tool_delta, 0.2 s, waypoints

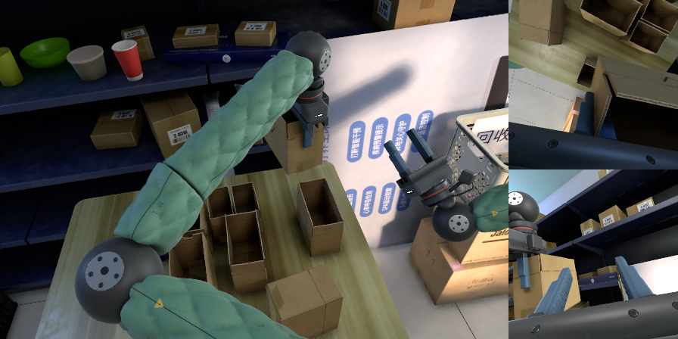R 287 545 635, -44 -54 72, 85 0 52, 62. L 72 532 642, 0 100 0, -33 0 94, 2. Camera 979, -6 69 72, 100 9 0

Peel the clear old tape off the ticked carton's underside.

R501500502500501499500 L477497451500500491498
